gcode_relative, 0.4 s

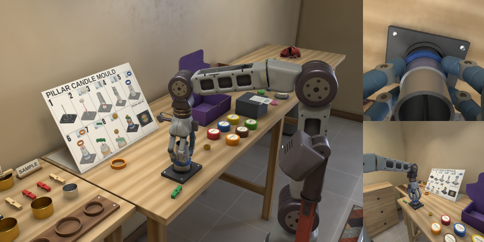R 653 129 68, 1 0 -100, 23 -97 0, 38, tips 18 -27 147, 18 27 146, -18 26 146, -18 -27 146. Base. Camera 55 976 695, 52 -74 -43, -82 -58 0

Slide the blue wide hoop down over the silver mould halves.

G91 G1 X0.1 Y-0.3 Z-4.8 A0.0 B0.0 C0.0 S20.8
M100 (thumb) 0.3 6.7 -2.2
M100 (index) 0.0 -7.0 -1.9
M100 (middle) 0.0 -5.1 -1.8
M100 (ring) 0.0 8.4 -1.9
